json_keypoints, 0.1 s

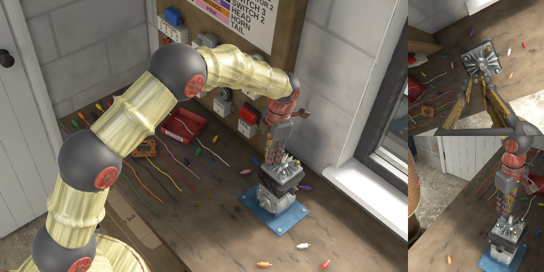R 601 -328 257, 1 1 -100, -80 -61 -1, 20. Base. Camera -320 -410 1306, 65 21 -73, 32 -95 2
{"arm": {"points": [599.5, -328.6, 377.3, 616.5, -315.6, 257.6, 584.6, -339.9, 257.1]}, "base": [0.0, 0.0, 0.000]}

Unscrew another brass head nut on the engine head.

{"arm": {"points": [596.5, -325.1, 377.5, 621.0, -320.9, 257.7, 574.4, -328.6, 257.2]}, "base": [0.2, 0.0, 0.000]}
